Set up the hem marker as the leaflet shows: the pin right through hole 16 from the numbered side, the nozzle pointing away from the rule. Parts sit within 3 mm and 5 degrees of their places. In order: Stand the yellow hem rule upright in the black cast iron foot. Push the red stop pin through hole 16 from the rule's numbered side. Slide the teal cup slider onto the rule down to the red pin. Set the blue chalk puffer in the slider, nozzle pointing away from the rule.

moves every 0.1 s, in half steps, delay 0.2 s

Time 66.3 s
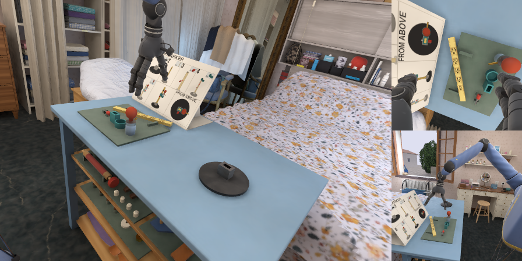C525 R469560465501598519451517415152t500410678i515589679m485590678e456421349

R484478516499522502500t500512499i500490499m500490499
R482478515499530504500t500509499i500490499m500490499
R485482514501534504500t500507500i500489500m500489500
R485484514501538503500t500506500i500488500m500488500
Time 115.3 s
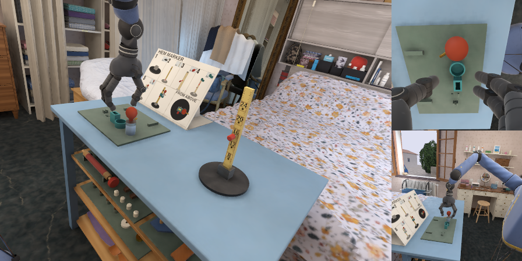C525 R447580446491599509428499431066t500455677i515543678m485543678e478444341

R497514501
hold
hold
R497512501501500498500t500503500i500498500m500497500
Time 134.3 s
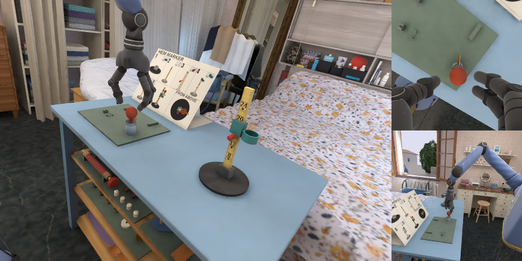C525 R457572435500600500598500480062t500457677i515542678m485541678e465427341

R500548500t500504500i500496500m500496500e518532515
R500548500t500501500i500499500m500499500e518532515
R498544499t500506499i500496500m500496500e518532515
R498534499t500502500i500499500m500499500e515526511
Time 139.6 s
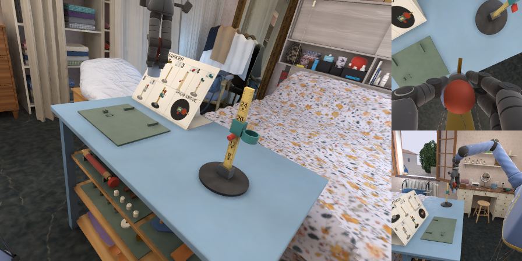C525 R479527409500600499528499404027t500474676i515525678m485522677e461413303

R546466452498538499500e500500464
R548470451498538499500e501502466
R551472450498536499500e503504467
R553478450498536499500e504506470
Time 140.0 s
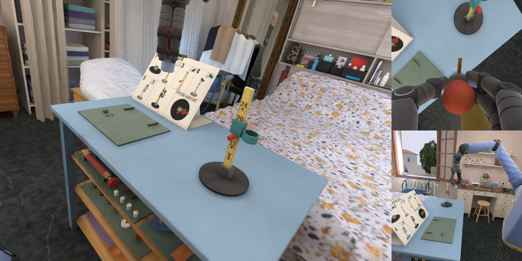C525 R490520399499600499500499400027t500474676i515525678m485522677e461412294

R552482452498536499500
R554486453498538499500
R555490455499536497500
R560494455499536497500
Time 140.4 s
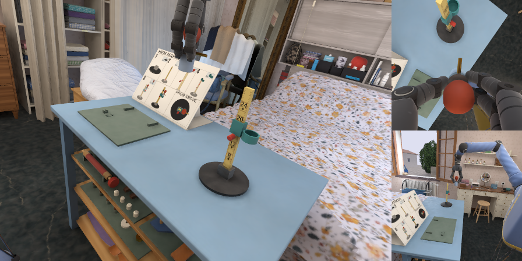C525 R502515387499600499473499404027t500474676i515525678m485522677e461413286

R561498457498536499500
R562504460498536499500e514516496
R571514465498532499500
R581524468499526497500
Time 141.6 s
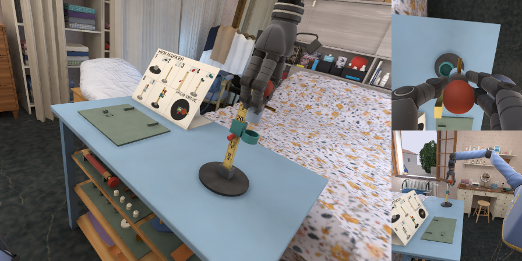C525 R548538377498600498434497425027t500474676i515525678m485522677e477431293

R507520522
hold
hold
hold
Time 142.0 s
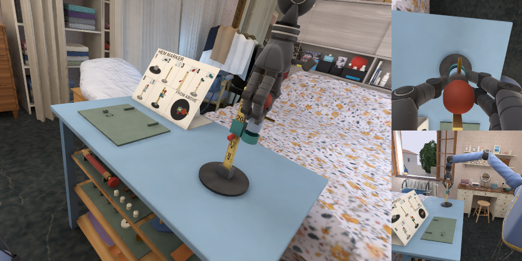C525 R551545383499600498434498425027t500474676i515525678m485522677e481436300

hold
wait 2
R497496501499498502500
R499496502499496504500
R499500502
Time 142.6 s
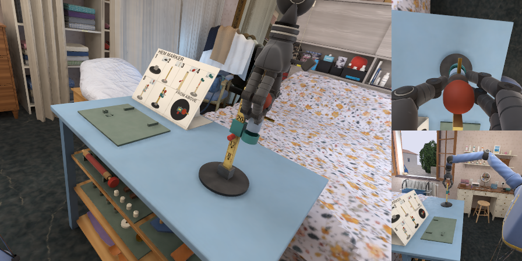C525 R551545383499600498434498425027t500474676i515525678m485522677e481437300

R498504499
R498506499
R498506499
R497506501
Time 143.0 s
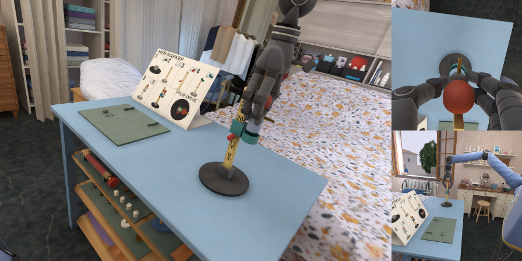C525 R551546383497600498436497424027t500474676i515525678m485522677e481437301

R495506502
R492506504
R492504504
R492504506
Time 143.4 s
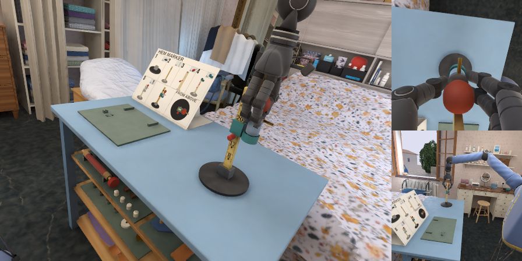C525 R551548383497600498436497424027t500474676i515525678m485522677e482438301

R492504506
R494506504
R497506501
R499506497
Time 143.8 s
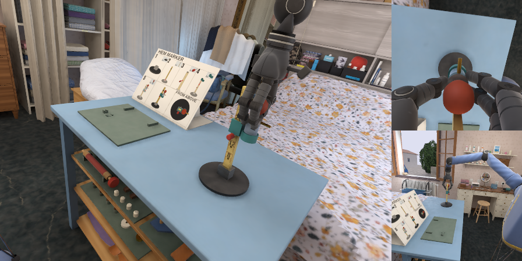C525 R550550384497600498436497424027t500474676i515525678m485522677e482439301

R501506496
R501504496
R501500498
R500500500
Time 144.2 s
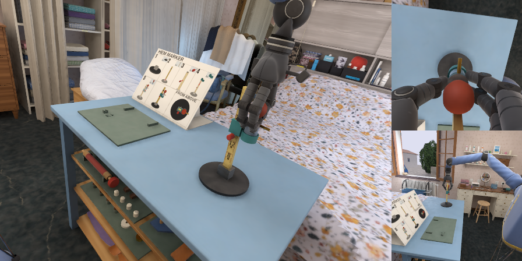C525 R551552383497600498436497424027t500474676i515525678m485522677e483440301

hold
hold
hold
Rt500507498i500494498m500495499
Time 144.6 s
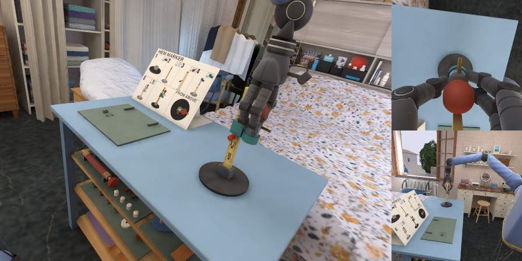C525 R551552383497600498436497424027t500474676i515525678m485522677e483440301

Rt500499500i500499500m500499500
Rt500498500i500501500m500501500
Rt500498500i500503500m500503500
Rt500497500i500504500m500504500
Rt500492500i500508500m500510500
Rt500490500i500510500m500513500
Rt500492500
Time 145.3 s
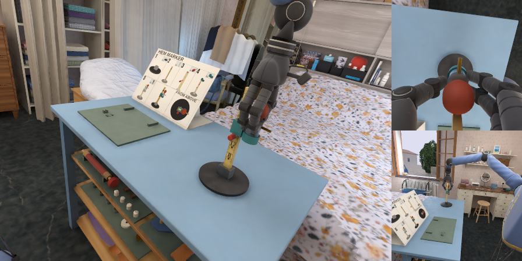C525 R551553383497600498436497424033t500471676i515528678m485525678e483441301

Ri500505500
Rm500503500
R497486501t500492500i500508500m500508500
R497466501t500484500i500516500m500516500
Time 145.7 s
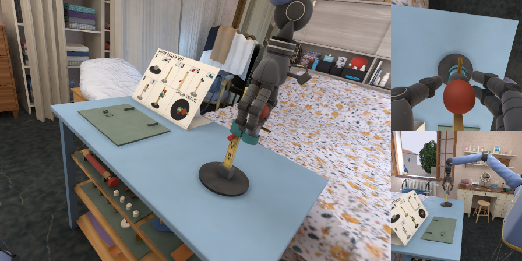C525 R551553383497600498436497424054t500461676i515538678m485537678e483441301

R497444501t500481500i500519500m500519500
R497428501t500487500
R499418497
R499416491i500502500e475464517
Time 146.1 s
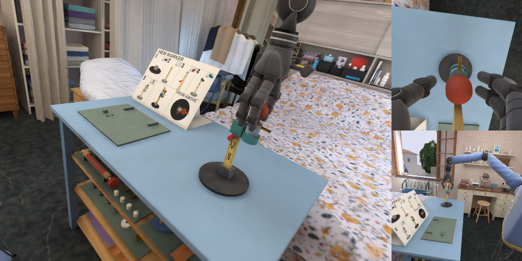C525 R551546383497600498436497423082t500447677i515551678m485551678e482438301

R496412482e471460509
R493412472e472462503
R493424470e476472502
R495444477e484482505
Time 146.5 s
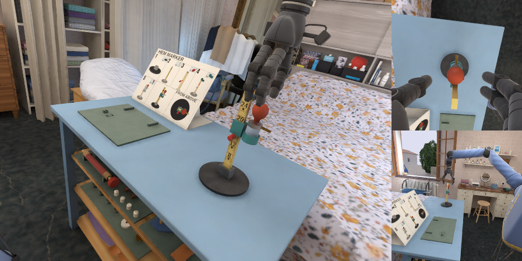C525 R552528381498600498436497424094t500441677i515558678m485558678e475429302

R498466489e492492510
R497486497e501500511
Re503504510
hold
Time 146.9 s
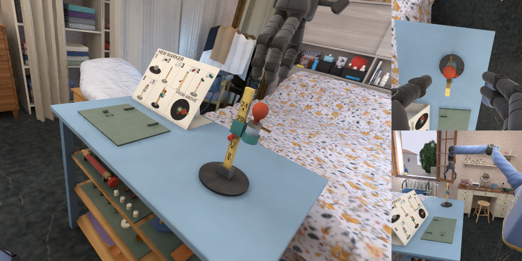C525 R551516376498600498436497424094t500441677i515558678m485558678e471423301

R496496501500500500500
hold
hold
hold
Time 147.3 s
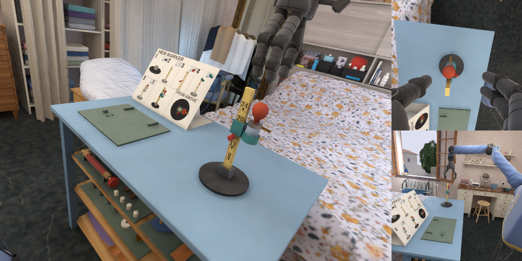C525 R551516376497600498436497424094t500441677i515558678m485558678e470423301

R496496501
hold
hold
hold
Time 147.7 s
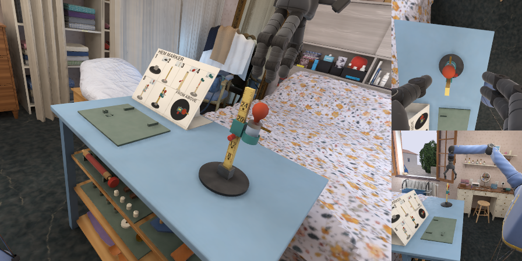C525 R551516376497600498436497424094t500441677i515558678m485558678e470423301

hold
hold
hold
hold
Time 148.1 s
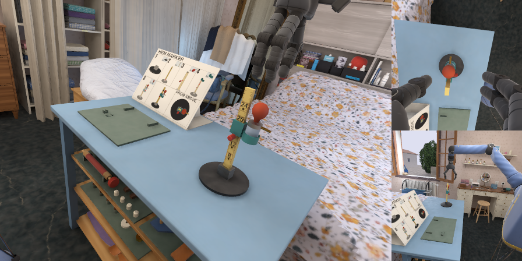C525 R551516376497600498436497424094t500441677i515558678m485558678e470423301

done
